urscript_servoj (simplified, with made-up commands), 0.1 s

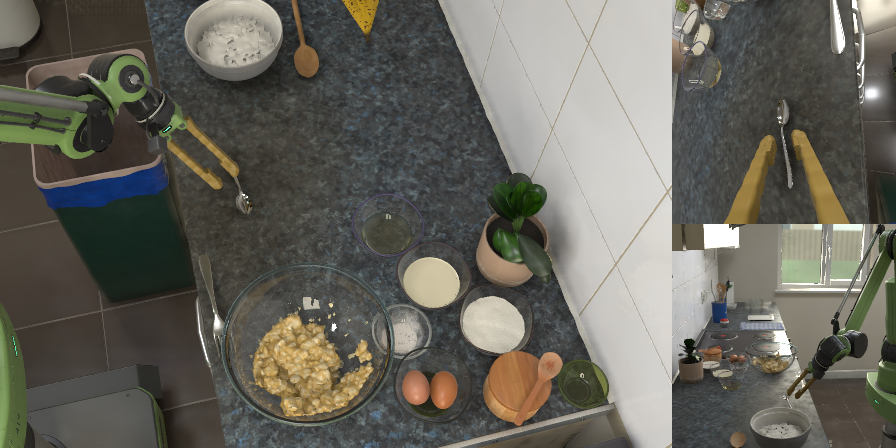R joints -39 14 141 -35 77 -54, 573 241 48, 51 -30 -81, -86 -20 -47, 21. Torso joints 219. Camera 559 -555 1241, 13 47 -87, 97 -24 2
servoj([-0.6760, 0.2403, 2.4674, -0.6063, 1.3497, -0.9471])
rq_move(199)
set_torso([0.219])

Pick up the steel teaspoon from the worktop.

servoj([-0.6869, 0.2873, 2.4256, -0.6016, 1.4886, -0.9969])
